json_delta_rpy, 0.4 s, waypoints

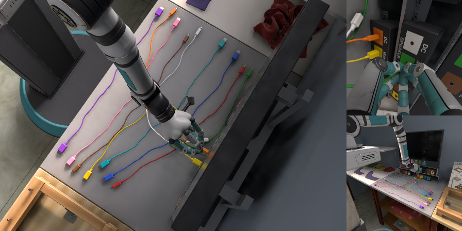R 740 -74 144, 84 -17 -51, 29 -66 70, 4, tips 0 -17 145, 3 -5 143, 6 6 144, -5 3 144, -16 -1 145. Base. Camera 748 -245 1274, -11 19 -98, 85 53 1

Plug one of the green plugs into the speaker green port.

{"arm": {"position": {"x": 8.4, "y": -0.5, "z": 0.2}, "grip": 0.01, "thumb": {"thumb_x": 0.0, "thumb_y": 12.2, "thumb_z": -7.0}, "index": {"index_x": -13.0, "index_y": 8.0, "index_z": -10.0}, "middle": {"middle_x": -11.2, "middle_y": -13.3, "middle_z": -11.4}, "ring": {"ring_x": 12.1, "ring_y": -13.1, "ring_z": -12.1}, "little": {"little_x": 19.3, "little_y": 1.0, "little_z": -12.1}}}
